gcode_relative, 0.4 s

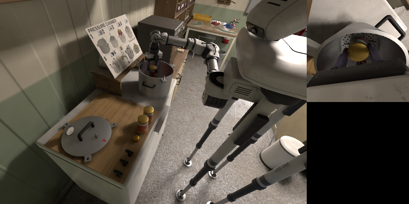R 668 -252 998, 0 0 -100, -64 -77 0, 56. Base. Camera 380 608 1528, 20 -69 -69, -93 -36 9

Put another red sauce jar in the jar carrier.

G91 G1 X0.4 Y-0.2 Z-32.8 A0.0 B0.0 C0.0 S67.5
